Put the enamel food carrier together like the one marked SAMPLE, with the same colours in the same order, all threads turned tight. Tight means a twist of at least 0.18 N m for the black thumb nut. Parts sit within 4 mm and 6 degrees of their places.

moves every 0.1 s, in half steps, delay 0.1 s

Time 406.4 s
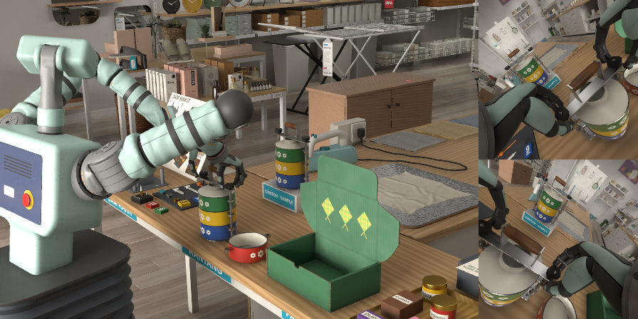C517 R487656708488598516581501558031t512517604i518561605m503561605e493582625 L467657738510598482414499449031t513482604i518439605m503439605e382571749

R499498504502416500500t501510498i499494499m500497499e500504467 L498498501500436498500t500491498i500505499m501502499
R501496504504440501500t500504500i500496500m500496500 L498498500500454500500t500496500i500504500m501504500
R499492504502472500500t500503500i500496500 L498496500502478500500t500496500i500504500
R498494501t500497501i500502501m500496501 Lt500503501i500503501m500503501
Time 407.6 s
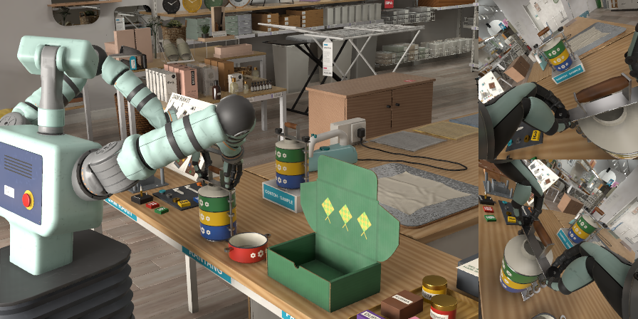C517 R488656709481598509544500590017t513525604i518555605m504554605e494584616 L467657738517598488442500418018t513477604i517447605m503445605e389567738

R496496501500546498500i499484494m500492497 Lt503473489i500517493m501510496
R496496499500546498500t505524491i500483494m500491497 Lt503471487i499519492m501512495
R498498500500542500500t507527489i500482493m501490496 Lt503470487
R499498498500538500500t509528487i499481492 Lt503471488i497517493
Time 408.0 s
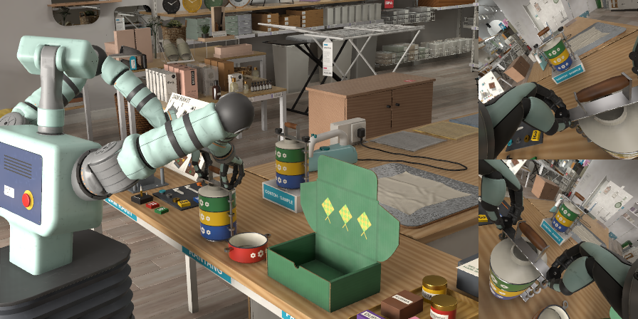C517 R488656709486598515571500570016t508525603i519554605m503554605e494583619 L467657738517598488442500418017t513476604i521449604m504445605e389568738

R499498496500538500500t511527489i498483493 Lt502473489i495515494
R499498496500540500500t511525490i497484494m500490496 Lt502475490i495513495m500511496
R499498496500540500500t512524490 Lt502476491m500510496
R499498496500538500500t512523491i497485494m500491496 L496496501t502477491i499514494
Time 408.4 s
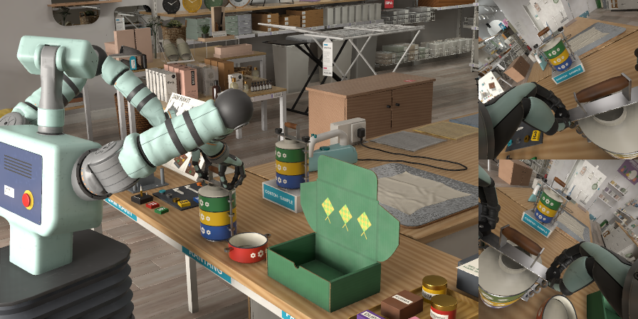C517 R488656709490598519589500547016t508525603i519554605m504554605e493582624 L468657738517598488442500418017t513476604i518448605m504445605e389568738

R499498496498538500500t512522491i498485494 Lt502478492i499513495m500509496
R497498495498538500500t511522492i498486495m500493497 Lt502479492
R499500498496542499500t510522492m500494498 Lt502479493i499512496m500508497
R498500500492538498500i498485494m500496499 Li500511496
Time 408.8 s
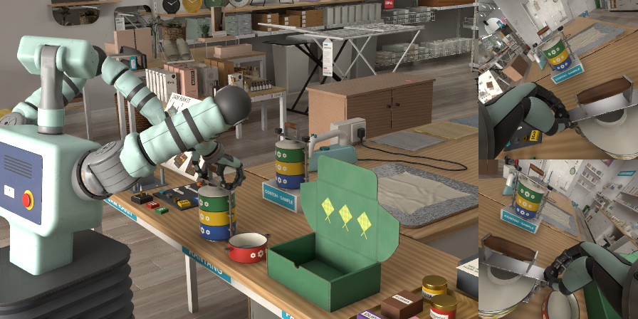C517 R488656708494597525597500523016t511525604i519555605m504551604e492581629 L468657738517597485442498419018t513477604i517449605m504446605e389568739

R497500503488524499500t503522492i499483494m500496499 L495496495506498500500t502477492i500512496m500507498
R499500506486510498500t501519493i499484495m500498500 L496496493508506500500i499512495
R499500506486496497500t502517494i499485495m500499500 L498496493510522501500
R497498505486484497500t503514495i499486496 L499498498510532501500t502479493
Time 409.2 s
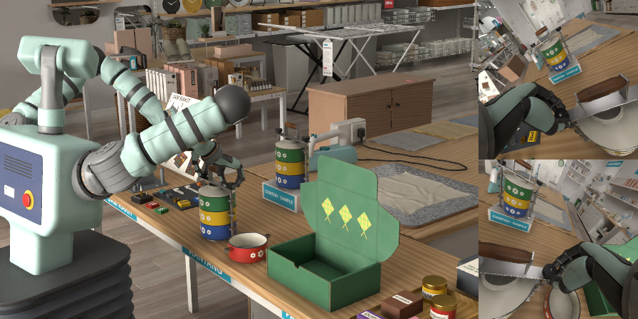C517 R488656708496597526599500515011t511528603i518556605m504547603e492580631 L467657738517597483438497422017t513476604i518448605m503445605e387568741

R497498505490476498500t503512497i500487497m500500501 L498496500506536500500
R497498505496480499500t503510497i500488497m500501501 L498496501502538500500
R497498503498490500500t502509497i500489497 L498498501500538500500t501481493m501506497
Rt502507498i500490498m500502501 L498496500500538498500e488514524
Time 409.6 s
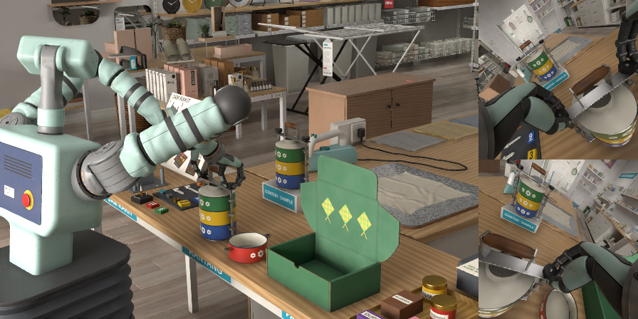C517 R488656708495598521596499528012t513527604i518556606m504548604e492581630 L467657738512598483419499442016t514476604i517448605m503446605e384571747

Rt501506499i500492498m500502501 L498496500500538498500
Rt502507498i500491498 L498496500500538500500t498479492
Ri500492498 L499496498500540500500t498477491i500514495
Rt502507498m500501500 L499496498500540500500i500515494
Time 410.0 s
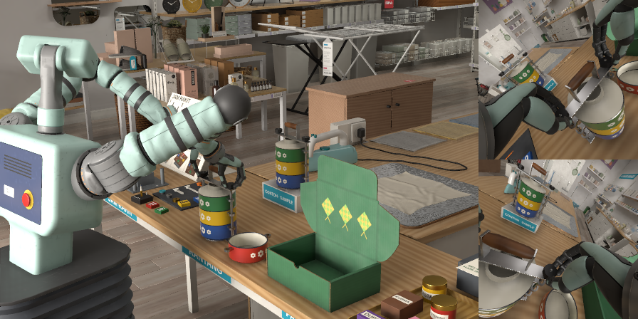C517 R489656708495598521596499528014t513526604i518556606m504549604e492580630 L467657738506598480405500468016t516476604i517448605m503447604e381574752

L499496498500538500500t497476490
Rt502509498 L499496498498538500500
Rt502510497i500491497m500499499 L497496497498540500500
Rt502511497i500490497 L497496497500532500500
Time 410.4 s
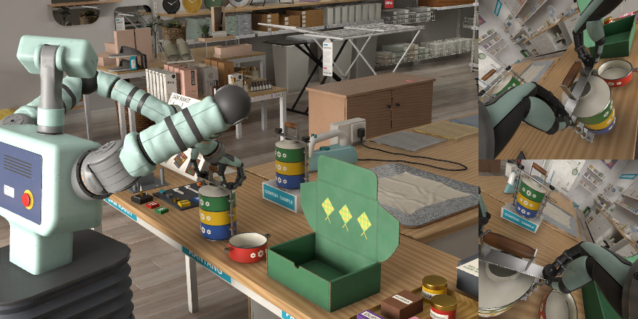C517 R489656708495598521596499528015t513526604i518556606m504550604e492580630 L468657738501598479400500496016t516476604i516448604m503447604e377585762

Rt502512496 L497496497500518500500t495477490
Rt502515496i499488497m500498500
Rt502516495
Ri499487496
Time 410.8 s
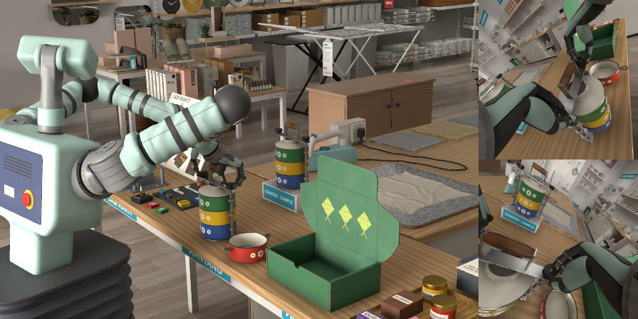C517 R488656708495598521596499528013t513526604i517556606m504549604e492580630 L467657738498598479400500507016t516476604i516448604m503447604e376592765

Rt502514495 Lt494476490m501506498
Rt502511497i500489497
R496498501t501506499i500494499 Lt496486496i501509497m500503499
R496496501t500501500i500499500 Lt500499500i500501500m500501500
R496492501t500499500i500501500m500501500 Lt500501500i500499500m500499500
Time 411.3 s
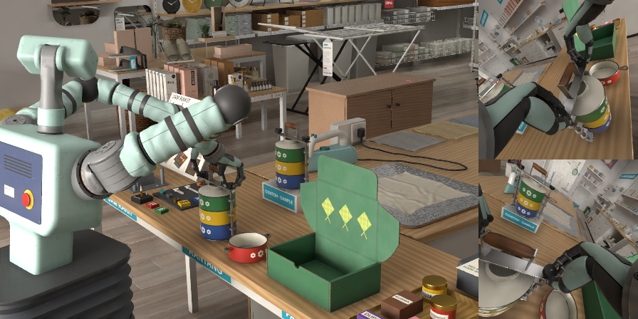C517 R488656708495598521596499528013t512526604i517556606m504548604e492580630 L467657738498598479400500507016t516476604i516448604m503447604e376592765

R496488501i500502500m500502500 Lt500501500i499498500m500498500
R496482501t500499500i500502500m500503500 Lt500501500i500498500m500497500
R496480499500498500500t500498500i500502500m500504500 Lt500501499i500497500m500497500
R498480500t501494500i500505500m500510501 Lt499505499i500495500m500494500
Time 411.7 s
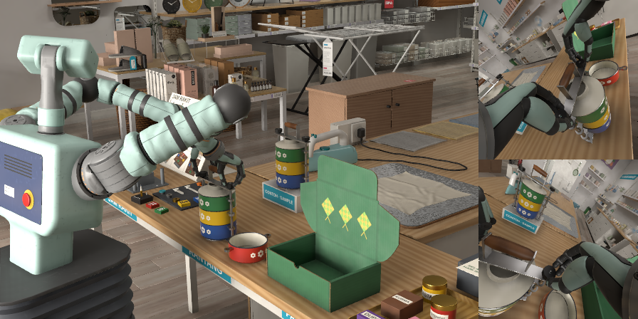C517 R488654708494598521596499529017t512525604i517558606m504550604e492579629 L467656738498598479400500508021t516479605i516446605m503445604e376592765

R498480500t501494500i501503499 Lt498504500i501495501
R499482498t501495500i501501499m500508501 Lt497503501i501495501m500497501
hold
R498496500 Lt498500500
